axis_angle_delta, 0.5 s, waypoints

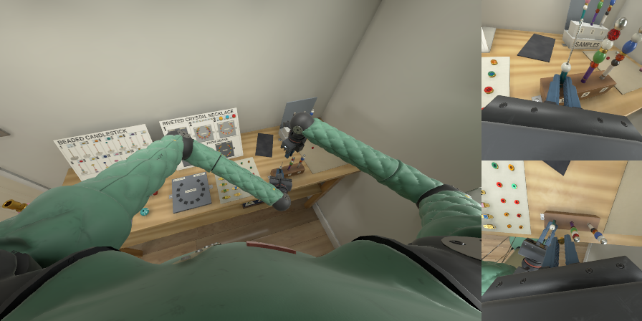R 598 -263 198, 1 0 -100, 52 -85 1, 12. L 576 -239 70, 92 -20 -33, -21 -98 0, 10. Base. Camera 134 -8 846, 56 -2 -83, -4 -100 0

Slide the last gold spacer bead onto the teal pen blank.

right position: -1.1 2.4 -1.0; rotation: 0.75 0.64 -0.14 0.2; gripper: 0.9
left position: 0.0 0.0 -0.1; rotation: -0.96 0.21 0.16 0.3; gripper: 0.0
base: 0.0 0.1 0.0
